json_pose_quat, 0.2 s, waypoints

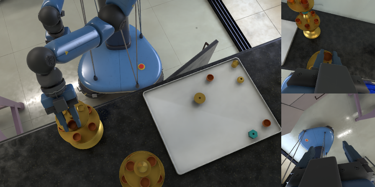R 240 -220 -1, 0 0 -100, 0 -100 0, 94. L 675 -122 245, 61 20 -77, 31 -95 0, 29. Base. Camera 910 74 1062, -37 3 -93, 8 100 0
{"right": {"position": [0.240, -0.220, -0.001], "rotation": [0.000, 1.000, 0.000, 0.000], "gripper": 0.094}, "left": {"position": [0.675, -0.122, 0.245], "rotation": [0.053, -0.928, -0.150, -0.337], "gripper": 0.029}, "base": [0.000, 0.000, 0.000]}

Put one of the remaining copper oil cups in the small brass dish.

{"left": {"position": [0.676, -0.122, 0.244], "gripper": 0.040}}
